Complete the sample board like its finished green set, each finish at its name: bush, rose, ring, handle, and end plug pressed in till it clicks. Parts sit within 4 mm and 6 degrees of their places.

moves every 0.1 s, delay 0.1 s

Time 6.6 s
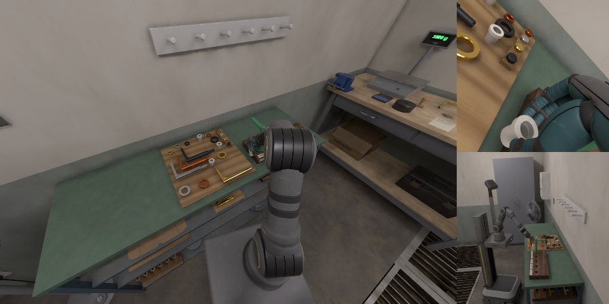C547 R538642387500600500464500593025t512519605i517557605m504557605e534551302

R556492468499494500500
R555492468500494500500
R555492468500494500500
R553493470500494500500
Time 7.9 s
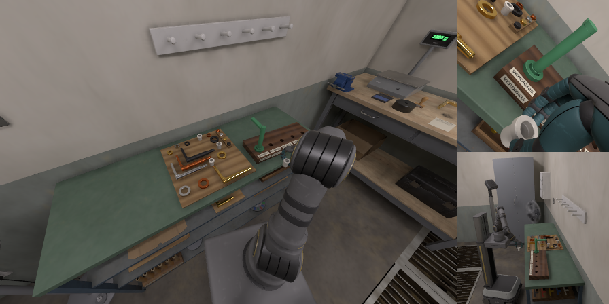C547 R574637366500600500452500588025t512519604i518557605m504557605e546548294

R500500501500499500500 B508489512
B517477524
B525467536
B532459545
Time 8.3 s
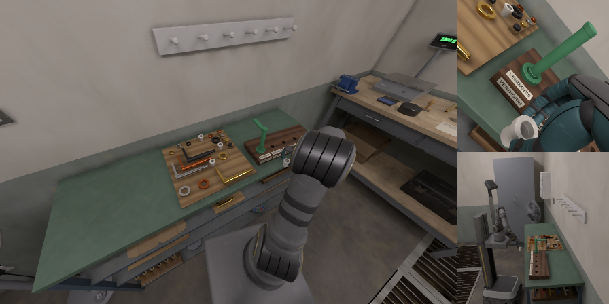C547 R569639369500600500450500587025t512519604i518557605m504557605e542551298

B535454550
R500500501 B536453551
B534456548
B530462542
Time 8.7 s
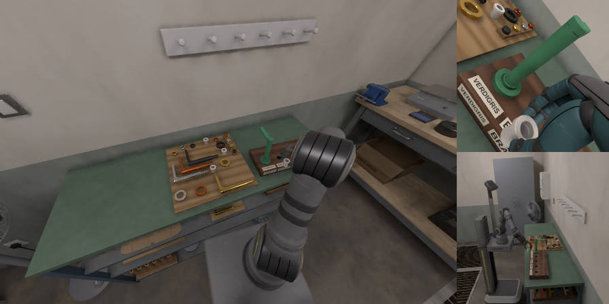C547 R571642369500600500450500586025t512519604i518557605m504557605e543553298

B523470533
B515480522
hold
hold
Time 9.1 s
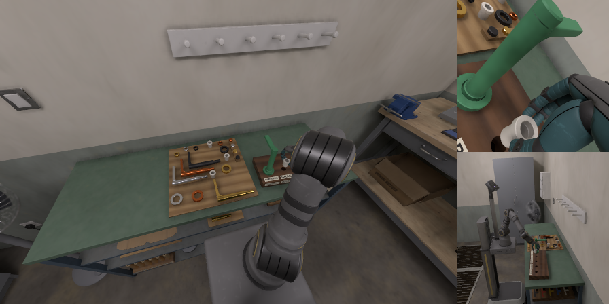C548 R570647368500600500451500587025t512519604i518557605m504557605e541558296

hold
hold
hold
hold
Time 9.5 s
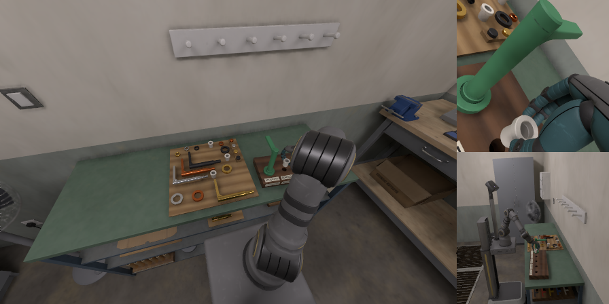C547 R570646367500600500452500587025t512519604i518557605m504557605e542558297

hold
R504507503
R507514505
R507520505500501500500
R505520503
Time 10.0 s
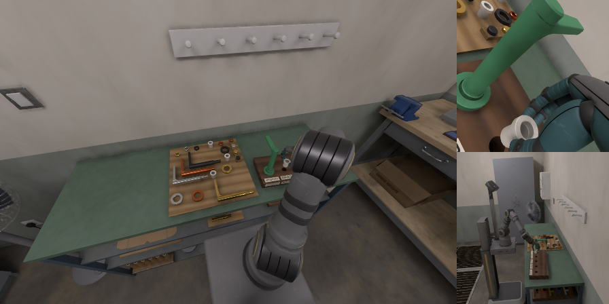C547 R571648368500600500452500588025t512519604i518557605m504557605e542559298

R502514501
hold
hold
hold
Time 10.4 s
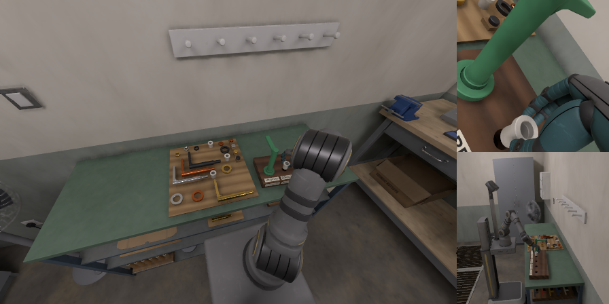C548 R572653368500600500452500588025t512519604i518557605m504557605e544561301

R500500500
hold
R500502500
R500506500501500499500
R500508500
R499509500501500499500
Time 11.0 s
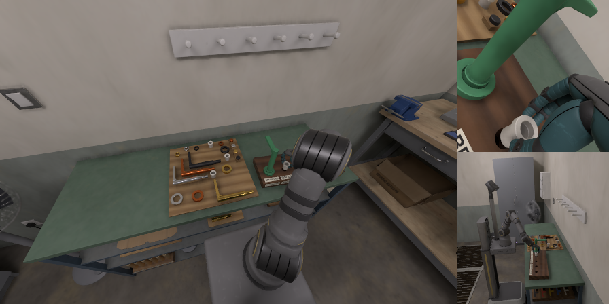C547 R572654368500600500452500588025t512519604i518557605m504557605e544561301

R499508501
R500508501
R500508501
R500510500
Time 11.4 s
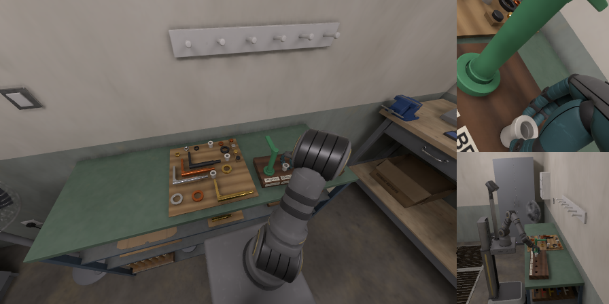C547 R572657368501600501452500588025t512519604i518557605m504557605e545562302

R500512500
R500512500
R500510500
R500508500
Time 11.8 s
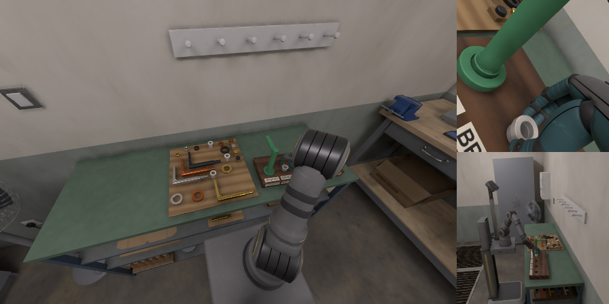C547 R572661368501600501452500588025t512519604i518557605m504557605e546563304

hold
R500503501
hold
hold
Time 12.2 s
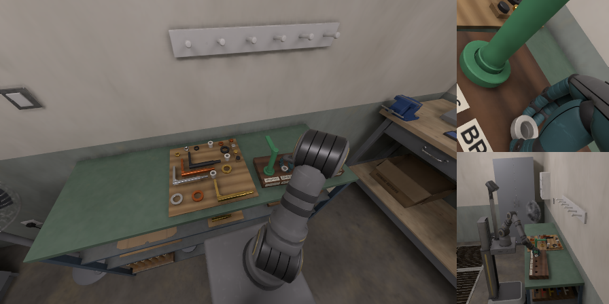C548 R572663368501600501452500588025t512519604i518557605m504557605e547564304

hold
Rt501506499i500497499m500498499
R500499500t500501500i500500501m500500501
Rt500499500i500501500m500501500
Rt500498500i500501500m500501500
Rt500498499i500502499m500502499
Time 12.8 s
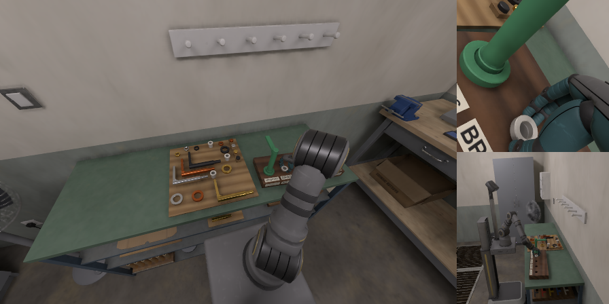C547 R572663368501600501452500588028t512517605i518558606m503558606e547564304

Rt500497500i500503500m500503500
Rt500493500i500509500m500509500
R500498501t500492500i500510500m500510500
R499489500
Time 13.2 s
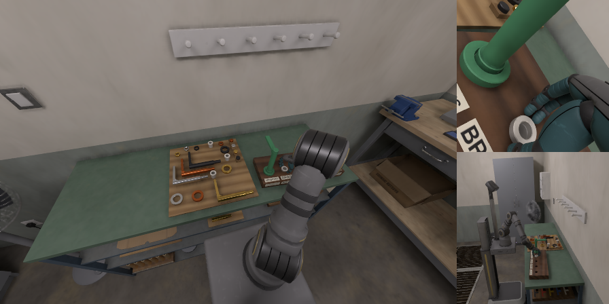C547 R572663368501600501452500588039t512513604i518564605m503564605e547564304

R499479496
R497476485500499500500
R495480472500497500500
R490491457500494500500
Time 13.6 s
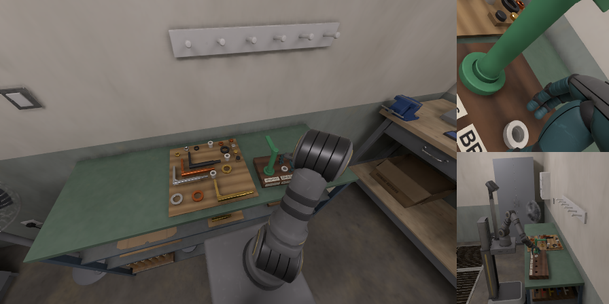C548 R572657366501600501452499588049t512508604i518570605m503570605e545561301

R483500448500492500500
R470501450499491500500
R458497459499490500500
R445492474499490501500
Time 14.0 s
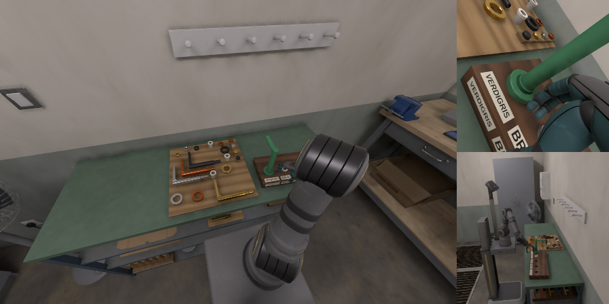C547 R565656350501600502445499583049t512508604i518570605m503570605e542556291

R437490486499490501500
R433491499499490501500
R432493507499490500500
R432495514499490500500
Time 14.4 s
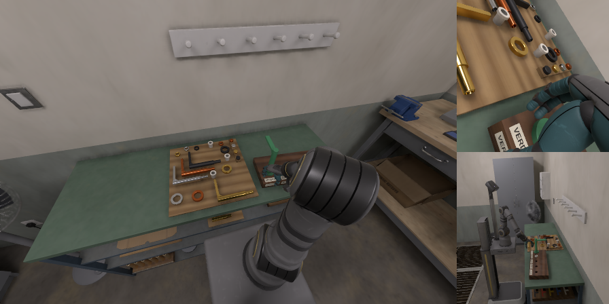C547 R545653346501600501436500576049t512508604i518570605m503570605e535552280

R432497517499490501500
R431497519500490501500
R432498519500490501500
R432498519500491501500
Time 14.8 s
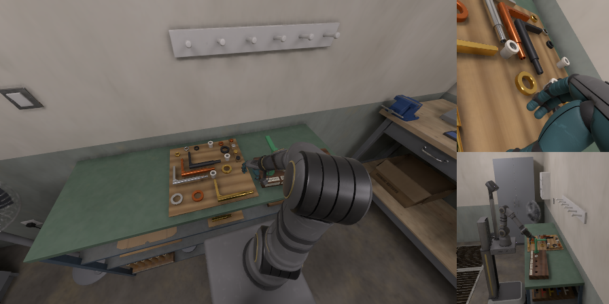C547 R522651351501600500427500569049t512508604i518570605m503570605e531552279

R432498519500491501500
R432498520500491501500
R432498520500490501500
R435501519500490501500
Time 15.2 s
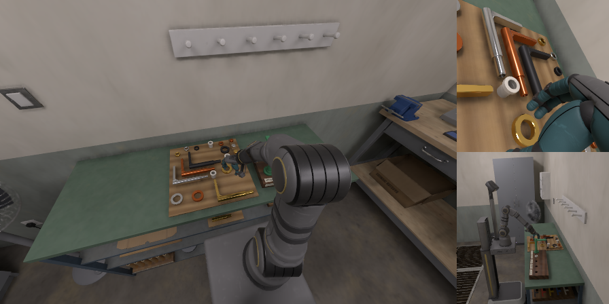C547 R499651358501600500420501560049t512508604i518570605m503570605e529553284

R441505517500491501500
R458513512
R476518508
R490516504
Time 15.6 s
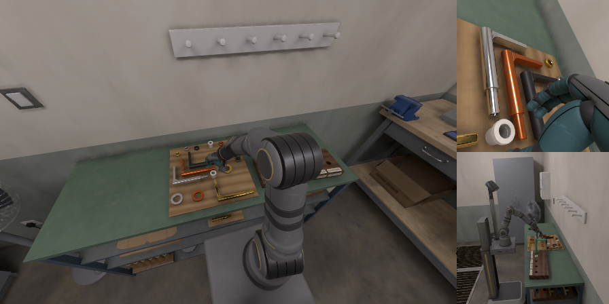C547 R482653363500600499415501553049t512508604i518570605m503570605e525556294

hold
hold
hold
hold
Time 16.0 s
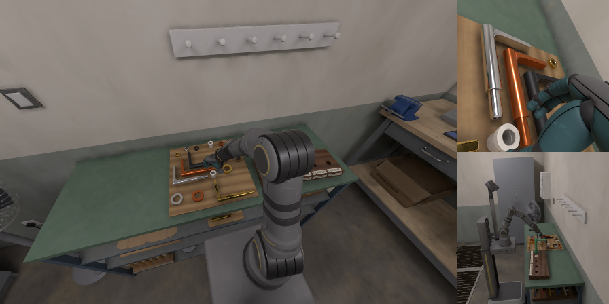C547 R480657363500600500415500553049t512508604i518570605m503570605e524557298

hold
hold
R501499501
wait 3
R501508501t500506500i500495500m500495500
R501516501
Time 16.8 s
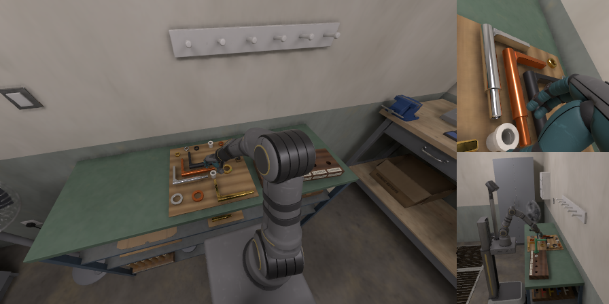C547 R480657363500600500415500553049t512508604i518570605m503570605e524557298

R501521500i500495500m500495500
R501520500t500504500i500495500m500495500
R501516500t500504500i500495500m500495500
R500511500t500504500i500496500m500495500
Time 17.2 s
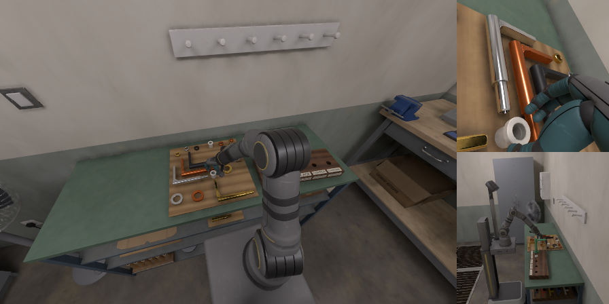C548 R480663363500600500415500553036t512514604i518563605m503563605e525559302

R500507500t500504500i500496500m500495500
Rt500504500i500496500m500495500
Ri500496500m500495500
Rt501500500i499500500m500499500
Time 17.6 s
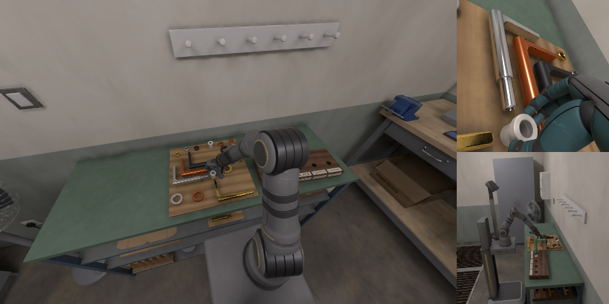C547 R480665363500600500415500553028t512518604i518559605m503558605e525561304

Rt501507499i500497499m500499499
Rt501513497i500493498m500497498
Rt501517496i500491498m500495498
R500498500
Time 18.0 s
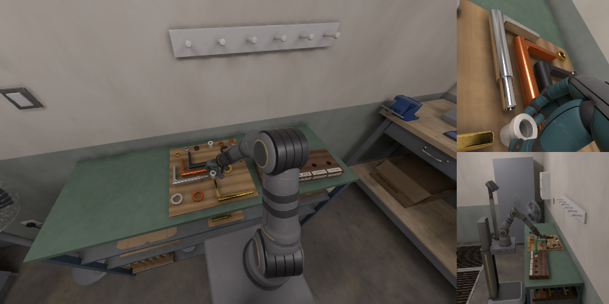C547 R480665363500600500415500553026t513519604i518558605m503557605e525561304

R501488500i499490497m500494498
R504477499i499489497
R516470495
R529470490
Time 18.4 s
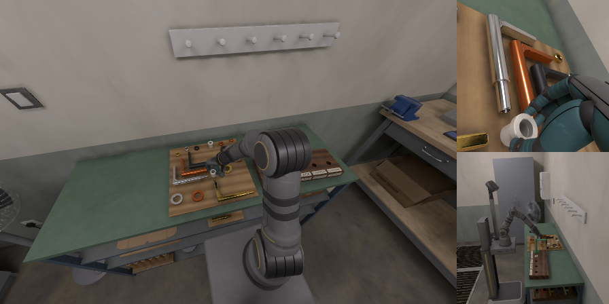C548 R481661363500600500415500553025t513520604i517558605m503557605e525559301

R545476485499501500500
R556484481498501501500
R562490478498501501500
R565492478498501501500
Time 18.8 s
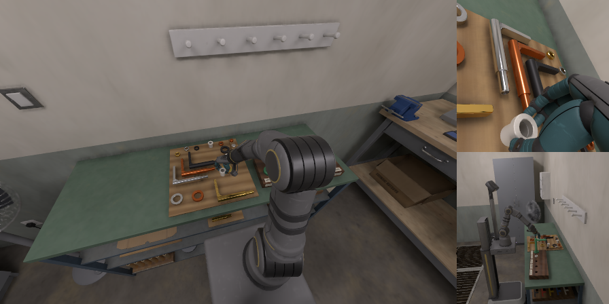C547 R495653358499600500415500553025t513520604i517558605m503557605e528554291

R566493477
R566493477498501500500
R566493477498501500500
R566493479498502500500
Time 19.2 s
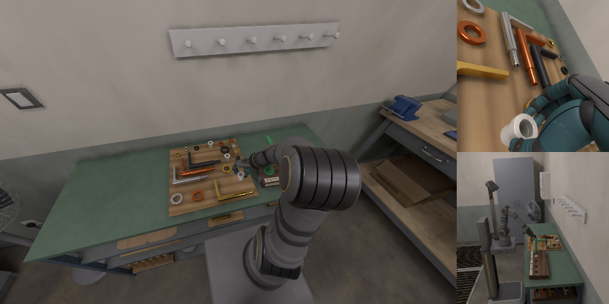C547 R517651350498600498416500554025t513520604i517558605m503557605e531552283

R567493482498502501500
R568493487498502501500t500515496m501495499
R568494493499507500500
R567494499499513499500
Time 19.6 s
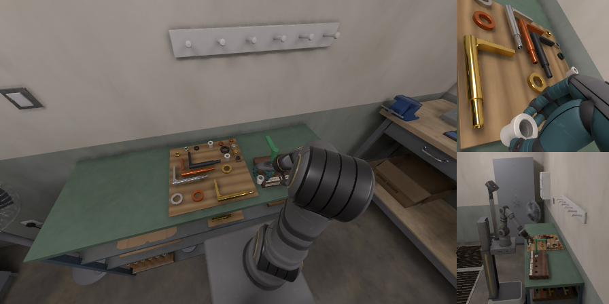C547 R539648344497600497417499556025t513520604i517558605m503557605e534552280

R565495506500518498500
R565495512501521498500
R564496518501523498500
R564497521501524498500
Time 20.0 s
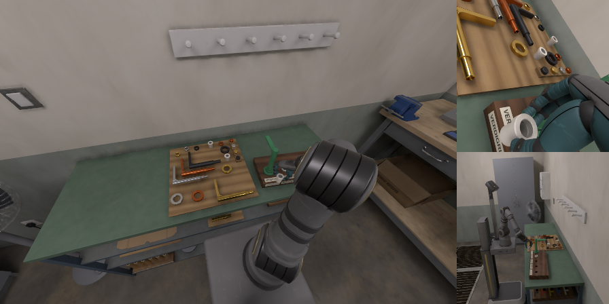C547 R560647346498600498430500572025t512520604i517558605m504557605e538553284

R563498524501525498500
R563498525502524497500
R563499527502524498500
R563500528501524498500
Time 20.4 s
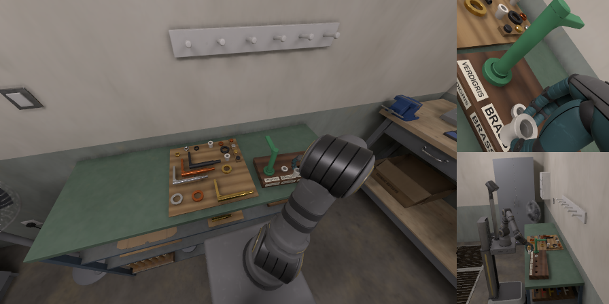C547 R581646354499600499453500588025t512520604i517558605m504557605e544556291

R563501530500524499500
R563502531500524499500
R563503531501523499500
R562503531501523499500
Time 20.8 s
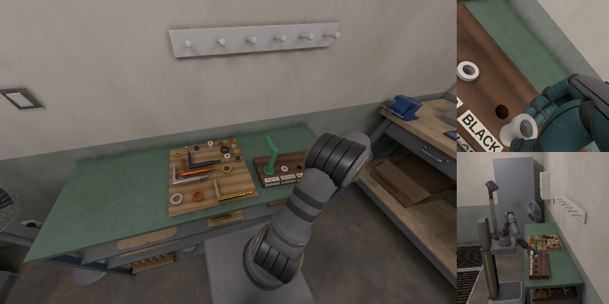C547 R602646363500600499478501598025t512520604i517558605m504557605e552563300

R562503531501523499500
R561503532501523499500
R557505530501523499500
R551509527501521499500
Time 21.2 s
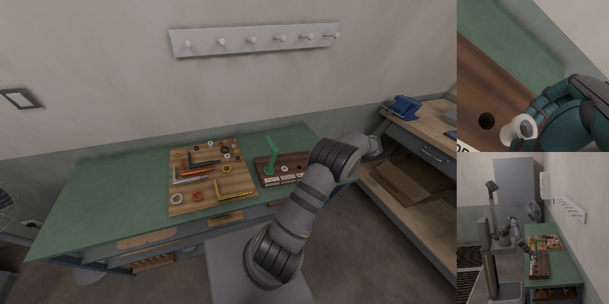C547 R623647373500600499504501600025t512520604i517558605m504557605e560573308

R536515520501515499500
R521519512
R509515506
R503508503
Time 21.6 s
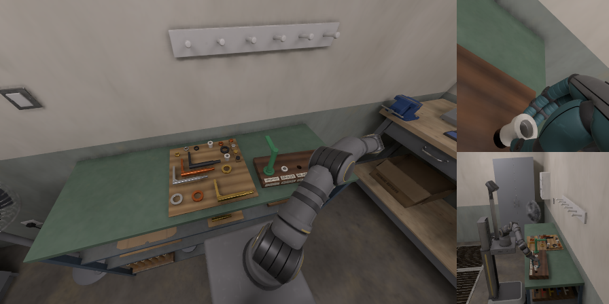C548 R635652378500600500520500598025t512520604i517558605m504557605e567585313

hold
hold
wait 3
R498499500
hold
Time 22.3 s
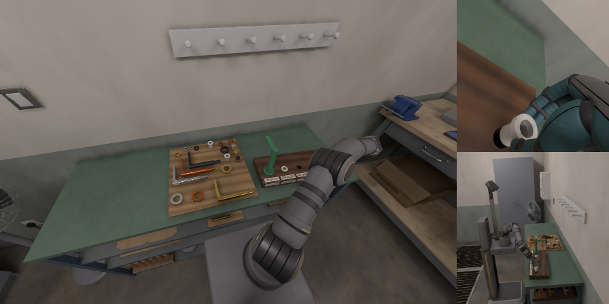C548 R635653379500600500520500598025t512520604i517558605m504557605e568586313

hold
hold
hold
R500504501500500499500
R500508501500500498500
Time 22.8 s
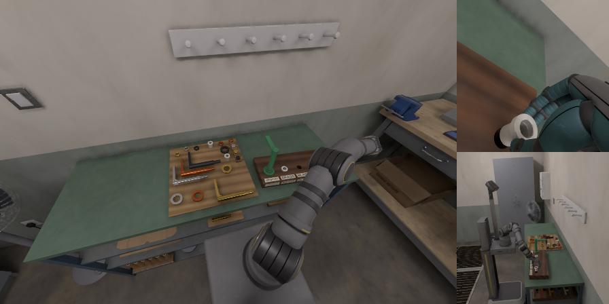C548 R635653379500600500520500598025t512520604i517558605m504557605e568586313

R500510501500500498500
R500509501
R500508501
R500508500
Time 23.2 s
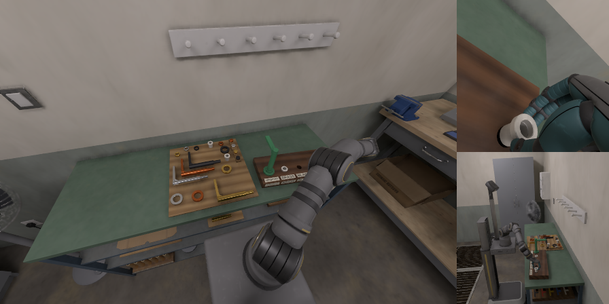C548 R635656379502600500520499598025t512520604i517558605m504557605e568587314

R499509500
R499512500
R499512500
R500512500e500506504
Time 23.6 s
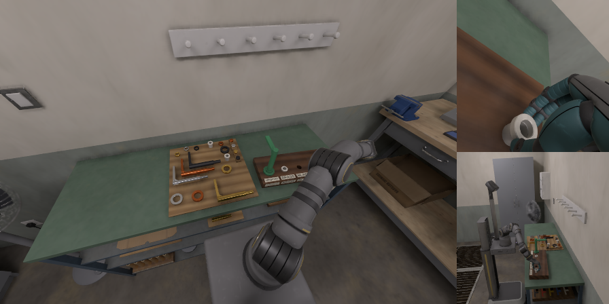C548 R635659379502600500520499598025t512520604i517558605m504557605e568588314

R500508500
R500506500
hold
hold
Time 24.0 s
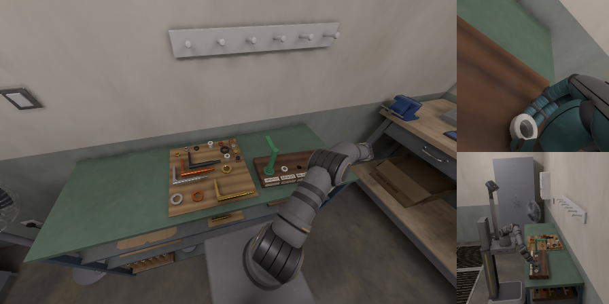C548 R635663379502600500520499598025t512520604i517558605m504557605e568589315

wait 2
Rt501508499i500495499m500497499
R499499501t501500500i500499500m500499500
Rt500499500i500501500m500501500
Rt500499500i500502500m500502500
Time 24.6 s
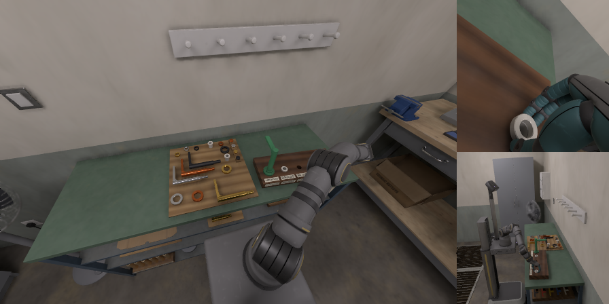C548 R635663379502600500520499598027t512518604i517558605m503557606e569590315

Rt500499500i500502500m500503500
R500499500t500498500i500503500m500503500
Rt500492500i500508500m500510500
R500498500t500491500i500509500m500510500
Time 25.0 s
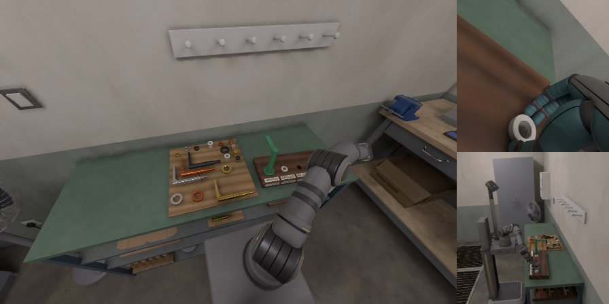C548 R635663379502600500520499598032t512516604i518561605m503561606e568590315

R499489500t500493500
R497478500
R490468501500498500500
R480463502500496500500i500501500
